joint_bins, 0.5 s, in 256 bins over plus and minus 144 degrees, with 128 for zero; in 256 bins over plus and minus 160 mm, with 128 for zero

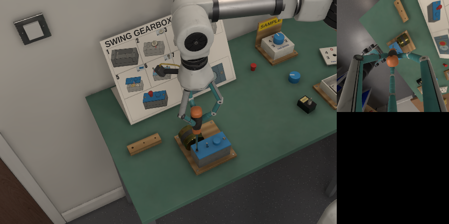R joints 94 13 -88 85 -86 95 -43, 475 87 243, -2 -2 -100, 44 -90 1, 25, tips 0 -22 198, 17 11 198, -13 5 198. Torso joints 448. Base. Camera -60 374 1055, 57 -22 -79, -44 -89 -7

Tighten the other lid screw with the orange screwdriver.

128 129 128 129 129 126 183 14 128 128 128 128 128 128 128 128 128 128 128 128 128
